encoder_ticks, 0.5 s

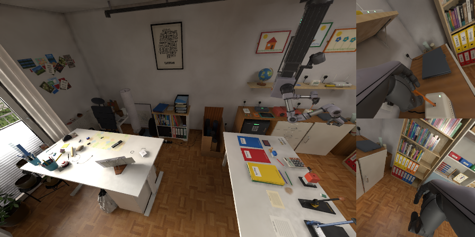R joints 22 17 116 32 -103 2, 520 -290 329, -8 10 -99, 96 27 -5, 8, tips 16 30 109, 22 63 110, 5 43 74, -11 40 66, -27 37 59. L joints 23 27 73 -2 -66 44, 574 566 209, 6 5 -100, -68 -73 -8, 20, tips 15 -29 124, 22 -64 125, 5 -65 125, -11 -40 66, -27 -38 59. Torso joints 654. Base. Camera -275 -2045 1220, -48 67 -57, 83 55 -6
2296,2241,3368,2407,881,2072,8,16,30,109,22,63,110,5,43,74,-11,40,66,-27,37,59,2309,2358,2879,2025,1301,2543,20,15,-29,124,22,-64,125,5,-65,125,-11,-40,66,-27,-38,59,654,0,0,2048

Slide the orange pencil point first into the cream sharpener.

2296,2242,3369,2407,881,2072,8,16,30,109,23,63,110,5,43,74,-11,40,66,-27,37,59,2312,2374,3023,2044,1154,2535,20,15,-29,124,22,-65,125,5,-65,125,-11,-40,66,-27,-38,59,654,0,0,2048
